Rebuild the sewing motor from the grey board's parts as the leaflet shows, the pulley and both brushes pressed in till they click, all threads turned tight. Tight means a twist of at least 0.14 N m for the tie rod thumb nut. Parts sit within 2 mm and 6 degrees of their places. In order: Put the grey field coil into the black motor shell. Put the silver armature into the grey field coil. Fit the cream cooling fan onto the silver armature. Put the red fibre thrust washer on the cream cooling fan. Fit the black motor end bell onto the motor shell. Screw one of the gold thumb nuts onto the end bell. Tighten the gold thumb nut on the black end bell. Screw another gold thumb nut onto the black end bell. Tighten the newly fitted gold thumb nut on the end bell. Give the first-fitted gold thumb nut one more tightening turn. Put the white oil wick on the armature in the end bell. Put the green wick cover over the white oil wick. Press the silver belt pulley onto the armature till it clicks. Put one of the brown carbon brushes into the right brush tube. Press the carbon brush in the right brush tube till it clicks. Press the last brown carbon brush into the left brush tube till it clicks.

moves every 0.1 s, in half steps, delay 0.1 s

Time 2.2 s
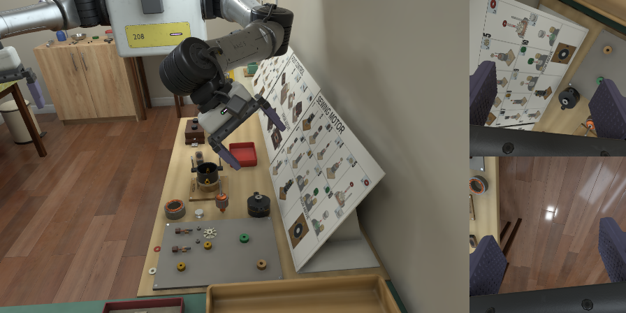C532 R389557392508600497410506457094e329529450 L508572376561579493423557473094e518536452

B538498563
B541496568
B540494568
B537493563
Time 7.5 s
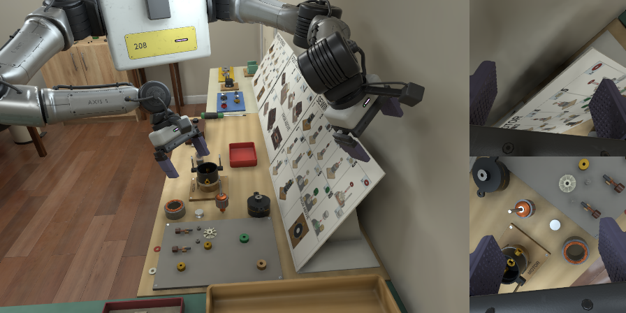C532 R464607416536591478436507424094e372551396 L561572382560579513436557450094e546536457

R470512519502492520500e504500500
R480508511502496513500e502502501
R490504506500498507500
hold
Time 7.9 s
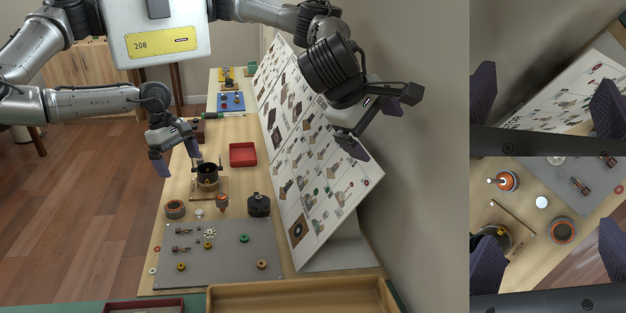C532 R458609420525595481439500420094e373552396 L561571382560579513436557449094e546536457

hold
hold
R497506501500500500482
R492514502
R485536505
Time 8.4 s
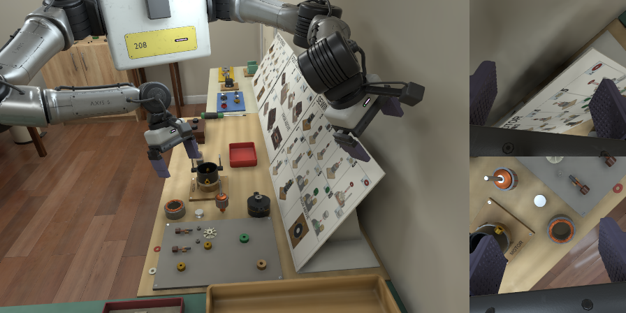C532 R458610420525595481440500420093e373552396 L561571382560579513436557449094e546536457

R480556507
R477574507
R474584508
R476580509
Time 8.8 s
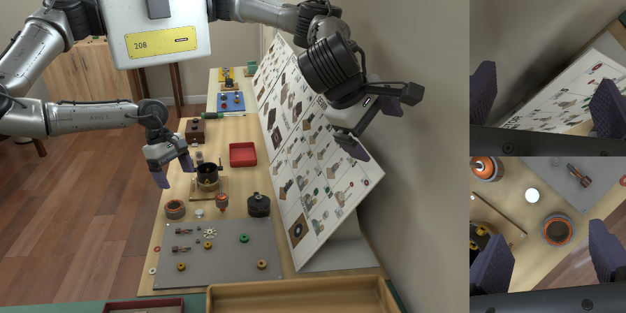C532 R453623421524595481440500420076e370558398 L561572382560579513436557449094e546536457

R479570508
R485548505
R490530501
R496512500
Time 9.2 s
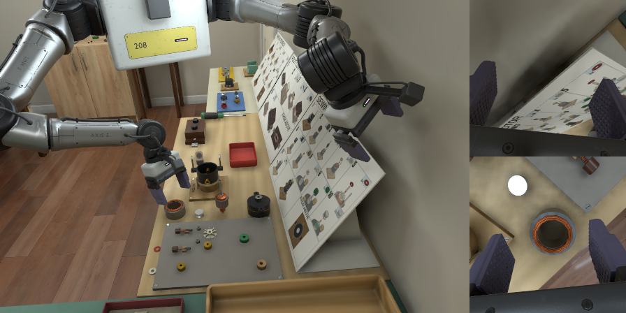C532 R450635423525595481440500420076e367565402 L561572382560579513436557449094e546536457

R498504499502500501500
hold
hold
R499510502
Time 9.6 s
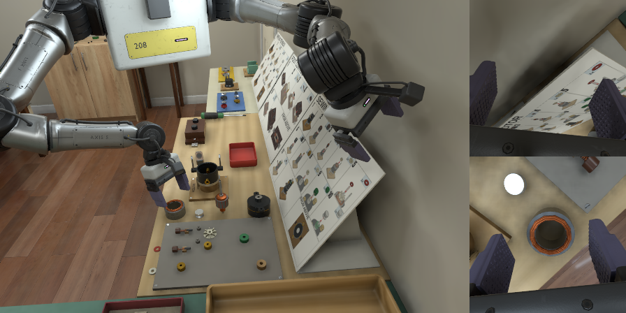C532 R449637422524595482440500420076e366566402 L561571382560579513436557449094e546536457

R499524502
R499538502
R500544500
R500536500
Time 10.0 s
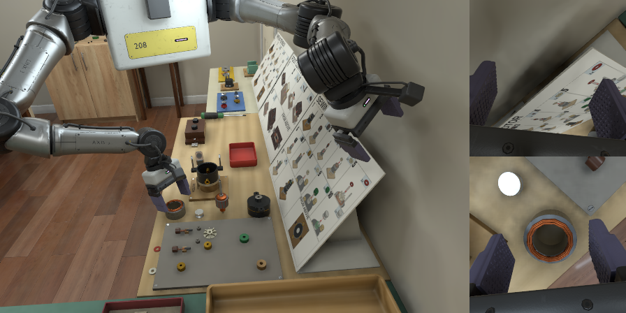C532 R449642423524595482440500420076e367568403 L561572382560579513436557449094e546536457

R500520500
R500508500
hold
hold
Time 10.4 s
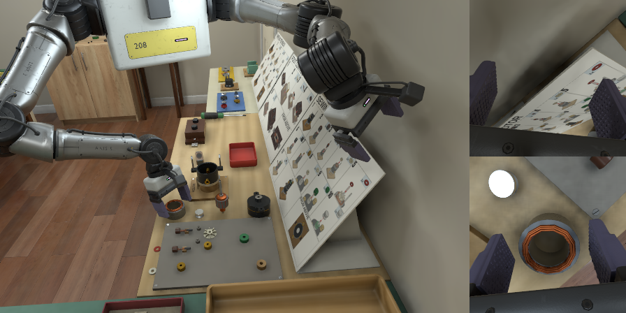C532 R449646423524595482440500420076e367571404 L561571382560579513436557449094e546536457

R500500500500500500460
R500500500500500500460
R500500500500500500460
hold
R500498500500500500460
R500498500500500500460
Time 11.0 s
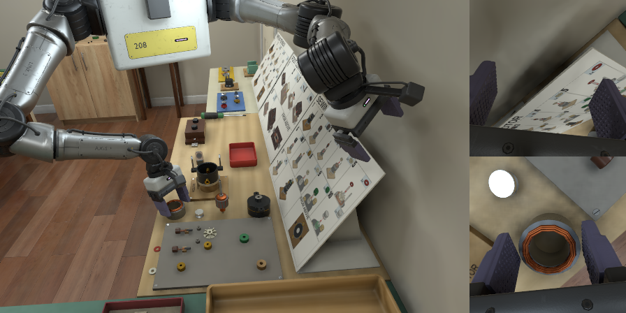C532 R449646423524595482440500420059e367571405 L561572382560579513436557449094e546536457

R500500500500500500490
R500500500500500500490
R500500500500500500490
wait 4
R501486498
R500470500
R503442499
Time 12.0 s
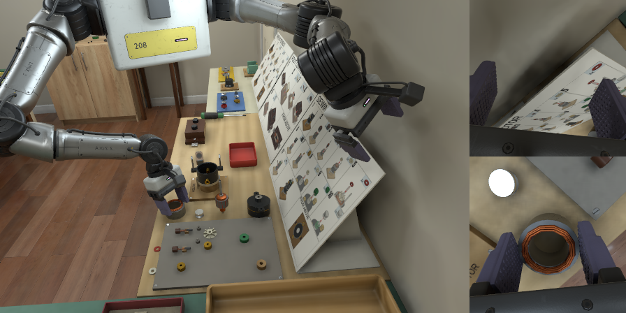C532 R449646423524595482440500420057e367570404 L561572382560579513436557450094e546536457

R506418506
R518404517500496500500
R527400532500494500500
R540404547500490500500
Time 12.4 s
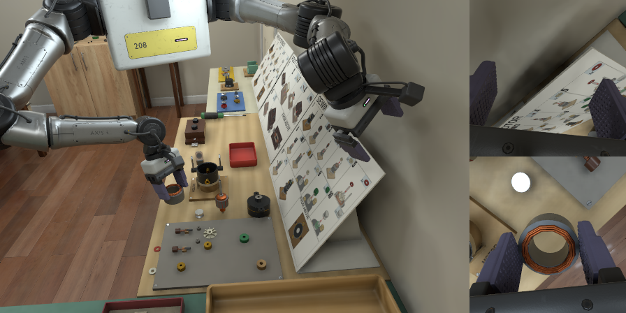C532 R450631424524595482440500420057e367564401 L561572382560579513436557449094e546536457

R548414556500488500500
R556428566500488500500
R561448573500486500500
R562478576500486500500
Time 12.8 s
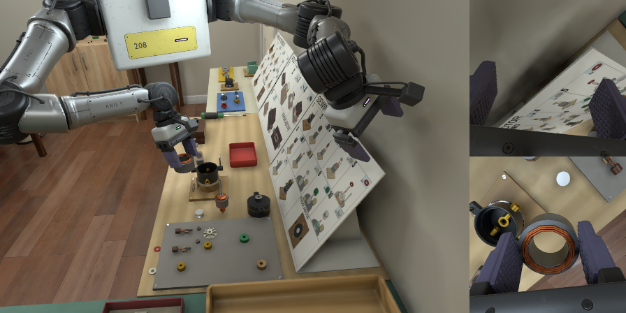C532 R460613435526595484447500416057e381558398 L561572382560579513436557449094e546536457

R555504567500488500500
R535520546501492498500
R517522522
R503514506500498500500
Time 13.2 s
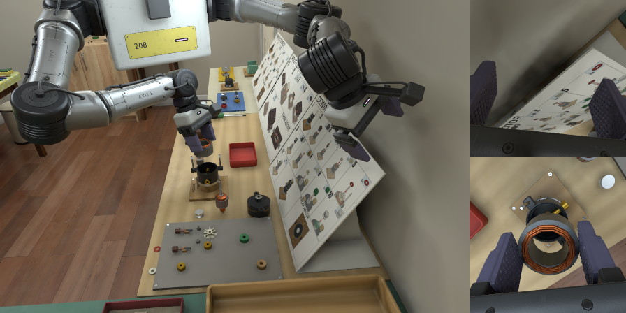C532 R471612449527595486454500411057e398561400 L561571382560579513436558450094e546536457

hold
R501500498
hold
R498500499
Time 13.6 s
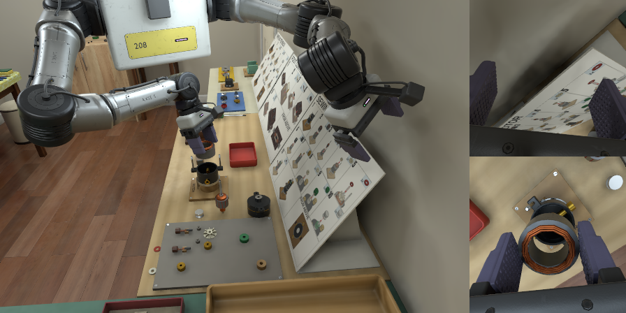C532 R471614450527595486455500411057e399563401 L561571382560579513436557449094e546536457

R500508500
R500522500
R500540500
R498552499502500501500
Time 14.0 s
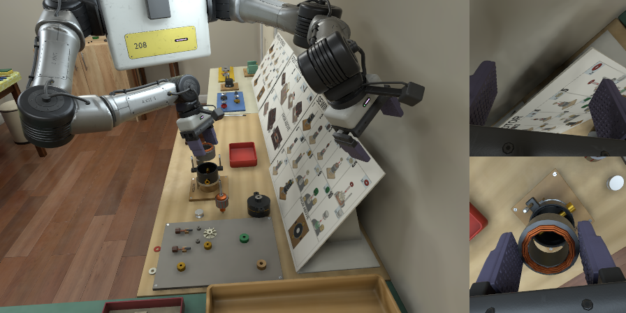C532 R472616449527595486455500411057e399564401 L561572382560579513436557449094e546536457

R499548497
R498538499
R500526500
R500520500
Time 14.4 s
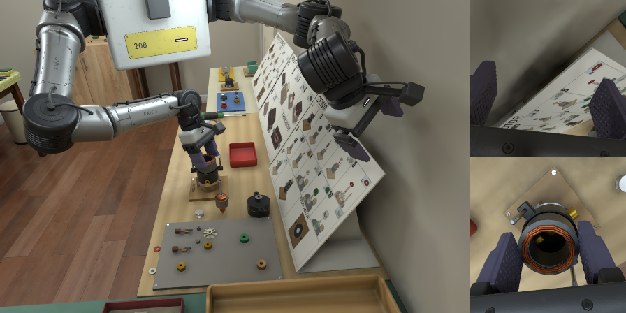C532 R471626449527595487455500411057e397568403 L561572382560579513436557449094e546536457

hold
R500502500
hold
hold
R500500500500500500512
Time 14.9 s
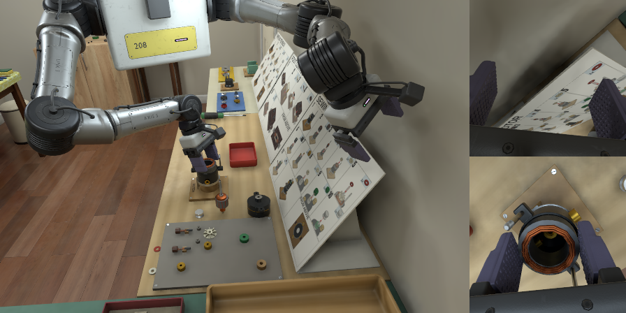C532 R471629449527595487455500411057e397570404 L561572382560579513436557449094e546536457

hold
hold
hold
hold
hold
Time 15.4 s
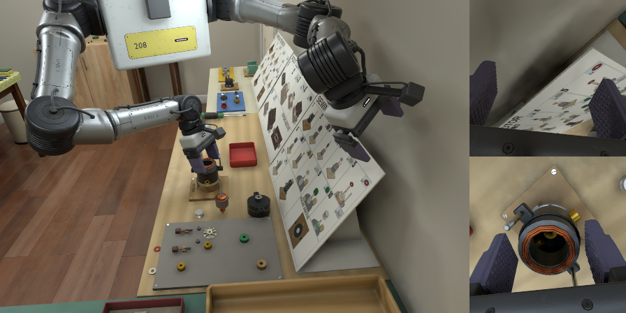C532 R471629449527595487454500411069e397570404 L561572382560579513436557449094e546536457

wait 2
R500490500
R500478500
R502460497
R505448487500500500463
R514440464499500497500
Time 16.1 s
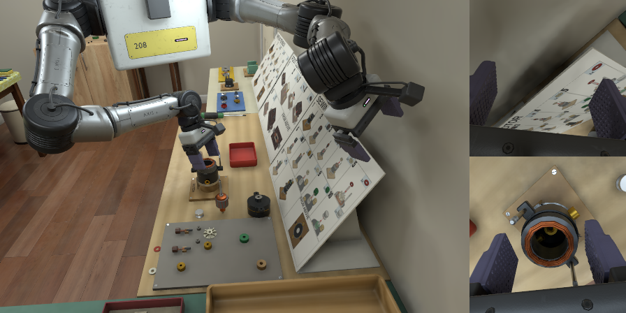C532 R471624449527595487455500411069e398567403 L561572382560579513436557450094e546536457

R523442442
R532462422498500496500e485462482
R536488412e484476488
R533516420498500496500
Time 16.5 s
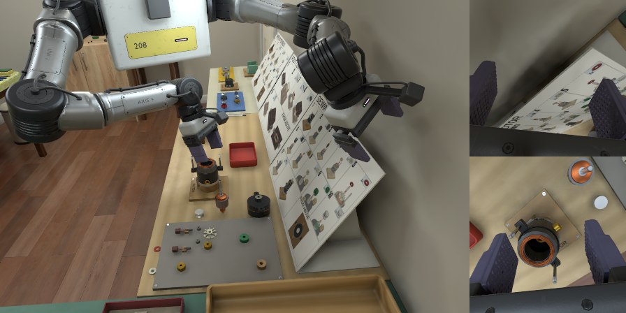C532 R476613438528595486455500411064e396558399 L561572382560579513436557449094e546536457

R528528433
R517528455
R509520473
R504510486499500497500
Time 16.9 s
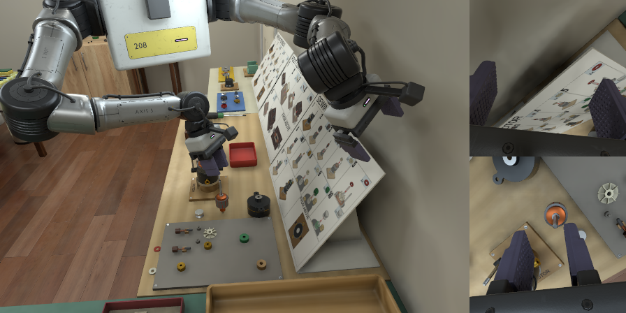C532 R481618424530594485455500411032e395558398 L561571382560579513436557449094e546536457

hold
R500500500
hold
hold
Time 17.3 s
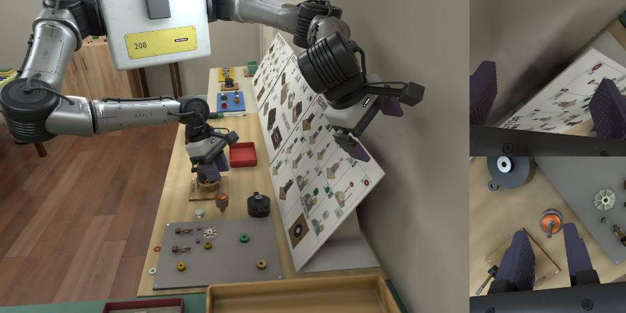C532 R482619422531594485455501411032e394558398 L561572382560579513436557449094e546536457

hold
hold
R501500503
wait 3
R498508499
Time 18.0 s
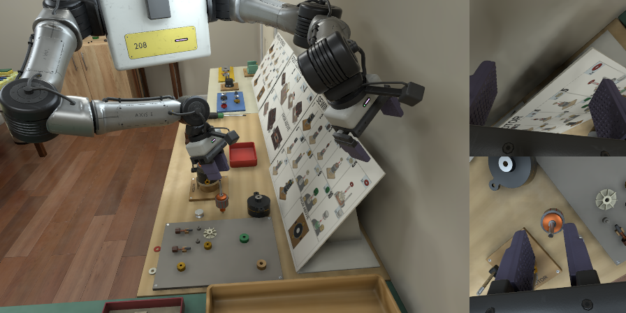C532 R482619423531594485455500411032e394558399 L561572382560579513436557449094e546536457

R498518499
R498532499
R501540498
R501542498
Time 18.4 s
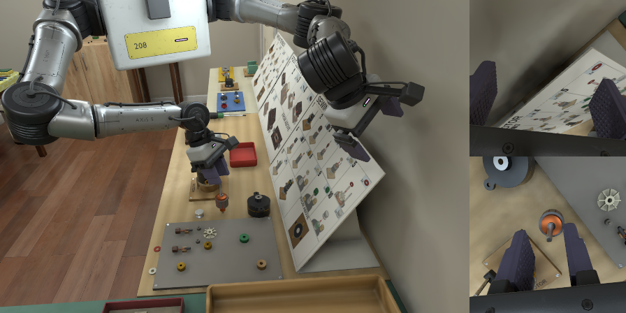C532 R482624422531594485455501411032e394560399 L561572382560579513436557449094e546536457

R500538500
R499526502
R500514500
R500506500
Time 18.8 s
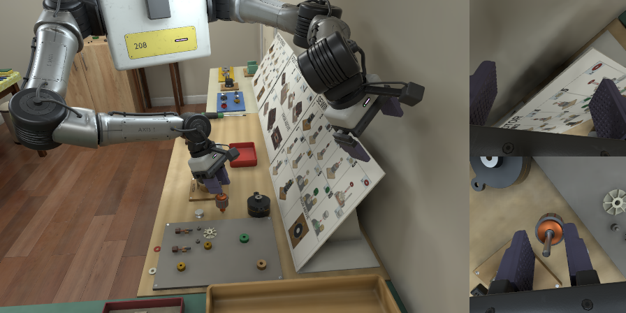C532 R482630422531594485455500411032e394564401 L561572382560579513436557449094e546536457

hold
hold
R500500500500500500468
hold
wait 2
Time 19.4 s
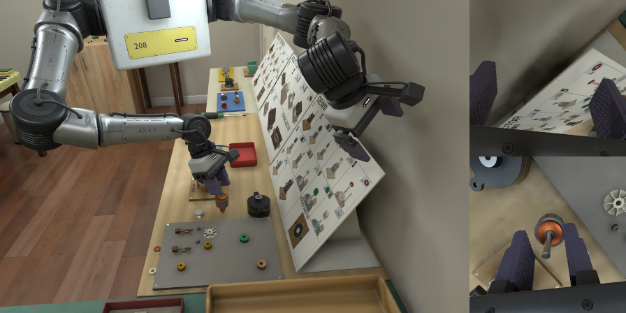C532 R482631422531594485455501411032e394565401 L561572382560579513436557449094e546536457

hold
hold
hold
hold
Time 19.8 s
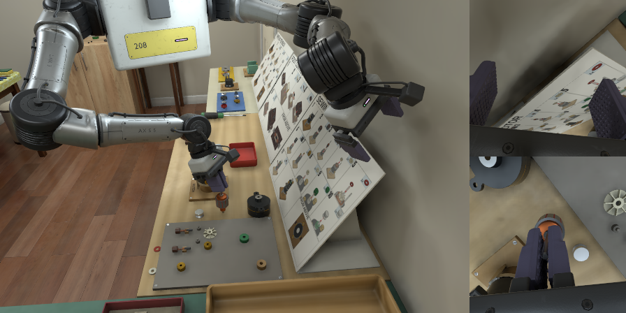C532 R482631422531594485455500411006e394565401 L561572382560579513436557449094e546536457

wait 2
R500488500
R500472500
R500444504
R495420513
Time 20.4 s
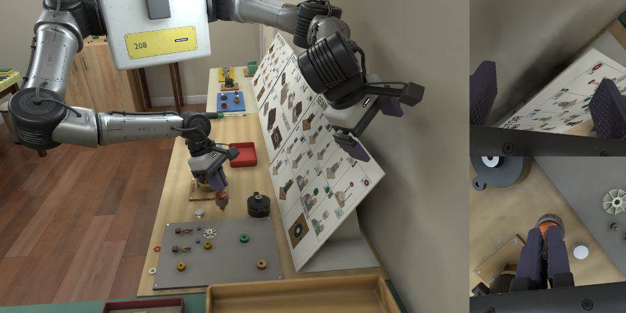C532 R482629423531594485455501411006e394564401 L561572382560579513436557450094e546536457

R487406530
R479408548
R472418567
R467434580
